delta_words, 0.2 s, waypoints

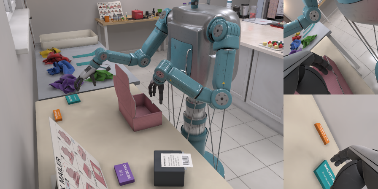R -360 625 1408, -17 97 20, -81 -2 -58, 96, tips 15 -10 123, 21 104 125, 4 104 125. L 59 596 1176, 0 100 0, 39 0 -92, 78, tips 15 -1 125, 21 -94 125, 4 -94 126. Base. Camera 718, -1 44 90, 100 3 0

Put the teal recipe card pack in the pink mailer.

R left 35 down 1 near 3 tipnear 1 cw 7 tipright 2t500500500i500500500m500500500 L right 0 tipaway 0t500500500i500500500m500500500 B500500500
